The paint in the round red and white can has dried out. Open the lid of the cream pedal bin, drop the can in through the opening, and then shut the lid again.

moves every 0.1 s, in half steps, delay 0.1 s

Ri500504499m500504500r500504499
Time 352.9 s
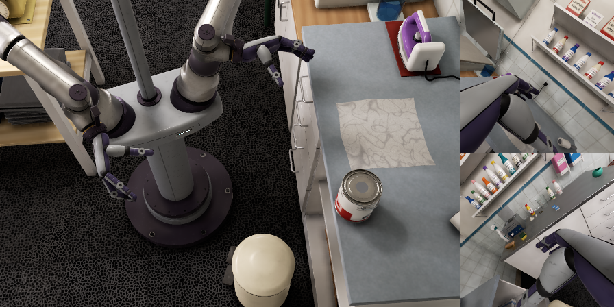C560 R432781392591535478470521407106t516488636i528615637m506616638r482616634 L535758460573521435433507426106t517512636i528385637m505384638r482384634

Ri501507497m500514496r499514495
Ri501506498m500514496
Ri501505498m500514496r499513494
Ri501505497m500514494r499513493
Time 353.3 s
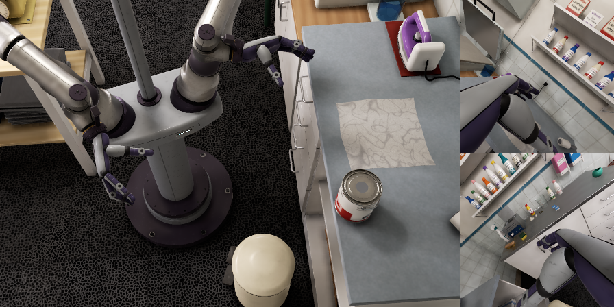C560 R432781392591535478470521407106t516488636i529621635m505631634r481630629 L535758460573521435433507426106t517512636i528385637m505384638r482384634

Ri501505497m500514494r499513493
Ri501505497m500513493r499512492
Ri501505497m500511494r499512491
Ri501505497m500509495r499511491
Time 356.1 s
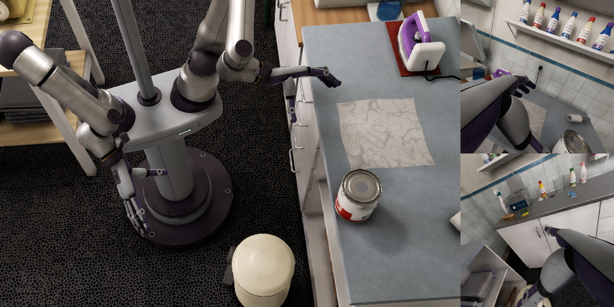C560 R442816393577564505494514401106t517488636i534660604m505670611r478660606 L552770434556558441422513439106t517528627i530370627m506370628r481370624

R520598502504472523500 L555538426523520513500t500498501i500501501m500501500
R519598504505472521500 L555538426522522515500t500501499m500499499
R519598504506472520500 L555540429520524513500t500502499
R516602504505470518500 L555542429519526512500m500499500
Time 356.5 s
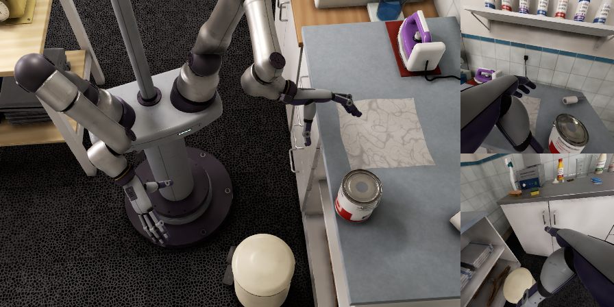C560 R446838395563574523513519403106t517488636i534660604m506670611r478660606 L563780418540573444412513454106t517527626i530371628m505370628r481370624

R514602505505470515500 L555542431516526509500
R513602507506470514500 L553542434513526509500
R512602508506472511500 L543536447510520507500
R509602508505472510500 L530524465506514503500
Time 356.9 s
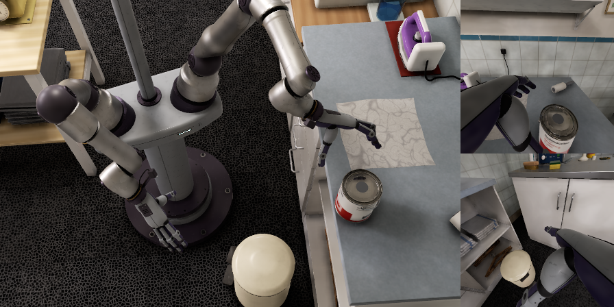C560 R448860397547579540533526409106t517488636i534660604m505670611r478660606 L573789405525581447405510471106t517527626i530371628m506369628r481370624

R507602510502472507500 L515512481501510501500
R506602511496472504500
R503602514492474503500 L501502499500500500500
R502600513487474502500
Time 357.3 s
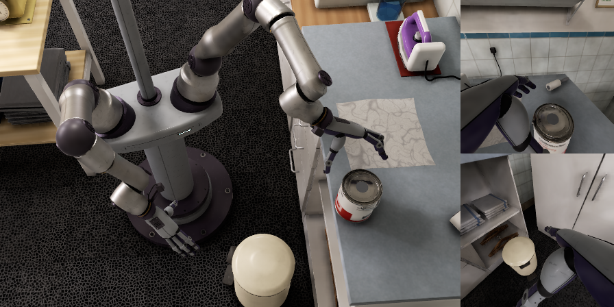C560 R449883400534581547550526418106t517488636i534660604m506670611r478660606 L575791403522582447404510475106t517527626i530371628m506369628r481370624

R501602514486474501500
R499602516486474501500
R498600517483474501500
R496596519480474501500
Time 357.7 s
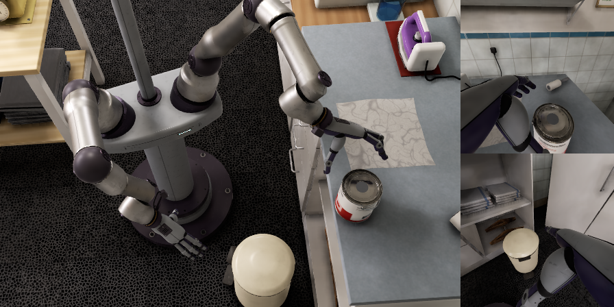C560 R449905403525586544566518427106t517488636i534660604m505670611r478660606 L575791402522582447404510475106t517527626i530371628m506369628r481370624

R496578516483480501500
R498554511489486500500
R499530504494492500500
R499512501
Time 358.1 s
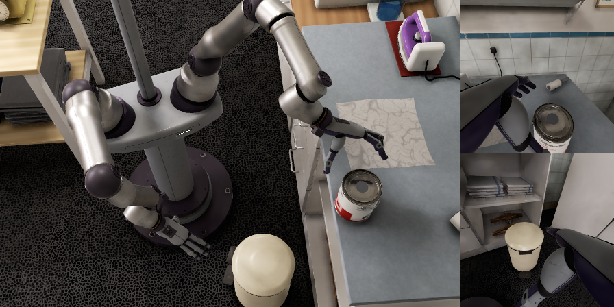C560 R448918405519590539574512434106t517488636i534660604m505670611r478660606 L575791402522582447404510475106t517527626i530371628m505369628r481370624

hold
hold
hold
R499514504494496500500 L504512490t500497502i500502502m500504502r500503502
R496534507489492500500 L509528478t500495503i500504503m500505503r500504503
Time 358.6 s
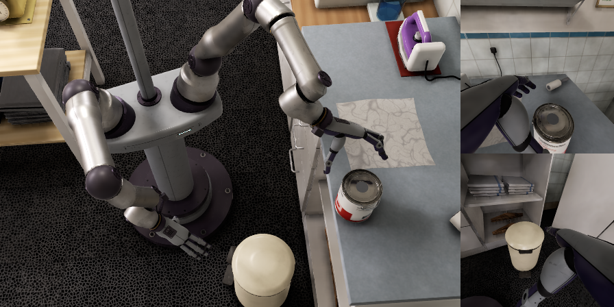C560 R448918405519590538575512435106t517488636i534660604m505670611r478660606 L575791402522582447404510475106t517527627i530371628m505369628r481370624

R493558513486486501500 L517548464t500495503i500504503m500505503r500504503
R492574517480482501500 L521560454t500497502i499505503m500504503r500504503
R491582519477480501500 L520562455i500504503m500504503r500505503
R491584519476480502500 L517554464t500499501i500504503m500504503r500505503
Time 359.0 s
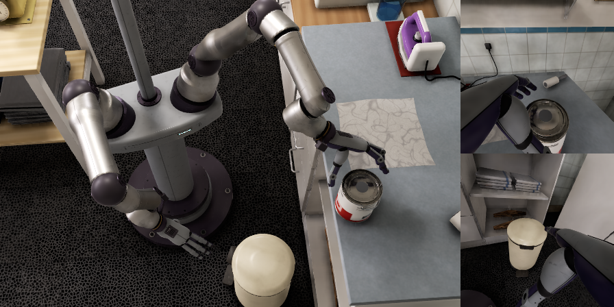C560 R446932408515595529582504443106t517488636i534660604m506670611r478660606 L579802394522582447404510475106t517522630i529376632m506376632r481375628

R489584517476480502500 L510538474t500498501i500504503m500504503r500505503
R488586519476480502500 L506526484t500497502i499505503m500505503r500504503
R489584520476480502500 L503510491t500497502i499505503m500505503r500504503
R491584519476480502500 Lt500497502i500502500m500505502r500505502
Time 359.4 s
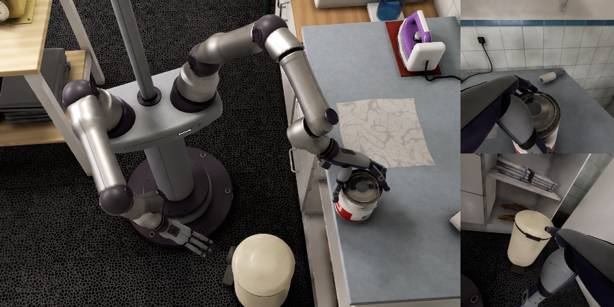C560 R444951411510599514590497456106t517488636i534660604m505670611r478660606 L581810389522582447404510475106t517520632i529379635m505381636r482381632

R495586517479482502500 Lt500495503i500501500m500505501r501506501
R503586514483482506500 Lt500495503i500502500m500505500r501506500
R519582504491488513500 Lt500495502m500499500r500505500
R537572493498494517500 L499504499t500493502i499511504m500501501r500501500
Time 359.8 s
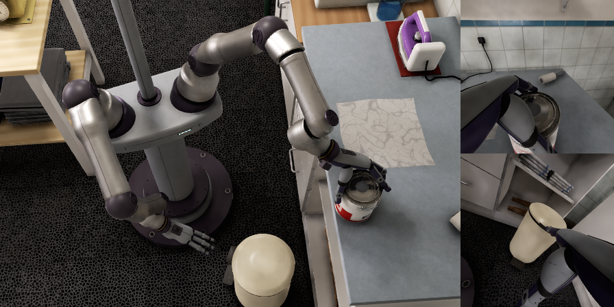C560 R443969414505600501595495469106t517488636i534660604m506670611r478660606 L581809389523582447404510475106t516518634i529378634m505384637r483387633

R549552488501498517500 Lt501480504i499517506m500507501r500504501
R555530485500500511500 Lt501469504i498523507m500513501r500507501
R550512484 Lt500468503i498525506m500513501r500507501
R542502487 Lt500472503i498524506r500507501
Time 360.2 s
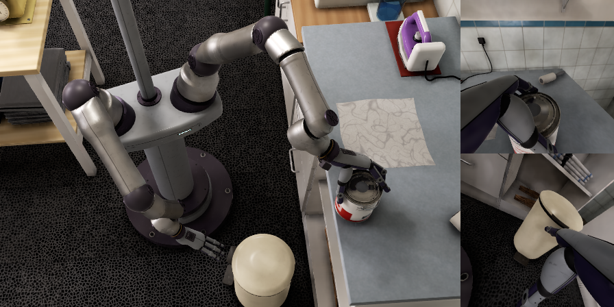C560 R454980411495600502596505471106t517488636i534660604m505670611r478660606 L581809389524581447404511475106t516509635i529381636m506386638r483389634

R528488490500500500500 Li498525506m500512501r500508501
R514476497 Li498524506m500513501
R507462498 Li498525506
R506452497499500499500
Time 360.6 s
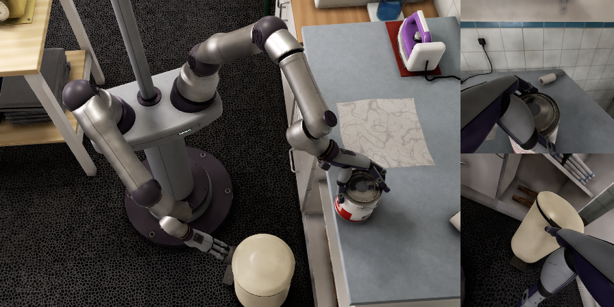C560 R459976410495600502595506471106t517488636i534660604m506669612r478660606 L581809389524581447404512475106t516508636i529381636m505385638r483388633

R515436492498500493500m500500501
R529424489497500486500m500499501
R542418484494500483500m500501499
R548418484494500483500i500501499m500505494r500500501
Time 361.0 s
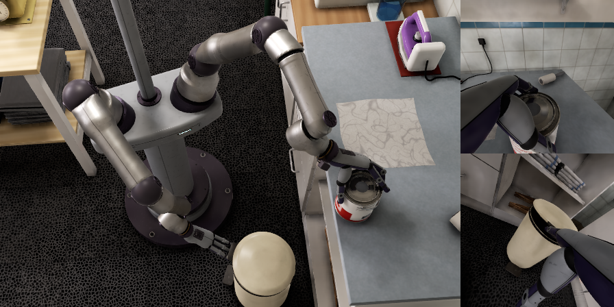C560 R463962409501600499596498471106t517488636i534660604m506666615r478659606 L581809389524581447404512475106t516508636i529381636m506385638r483388633

R552420482495500482500m500506493r500498503
R555422482496500480500m500507491r500500501
R562428481495500482500m500506491r500501499 Lt501475502i498525506r500509502
R569434479494498480500
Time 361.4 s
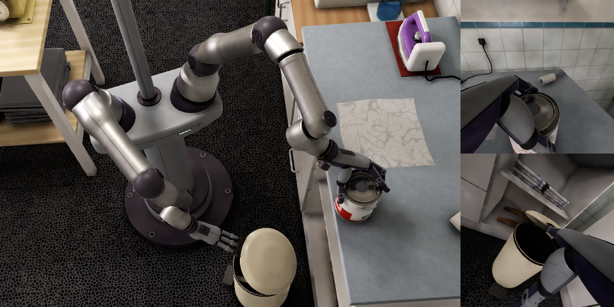C560 R475945405515599495594485471106t517488636i534661603m505671609r478659608 L581809389524581447404512475106t516508636i529380636m505385638r483388633

R574444476494500480500i500499500m500503496r500501498
R578452474495500482500m500497504r500501498
R584458474495500482500i500498502m500496505
R585466473495500482500m500496505
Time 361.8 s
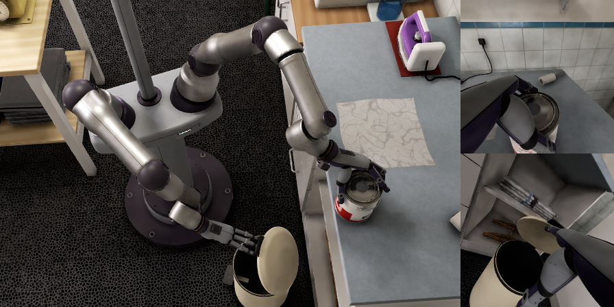C560 R492933399528596491591471472106t517488636i534660603m505672608r478661605 L581809389524581447404512475106t517507636i529380635m506384638r483387634

R587476474495500482500m500496505
R588484473494500483500m500496505
R578490477495500485500m500496505
R567496480495500487500
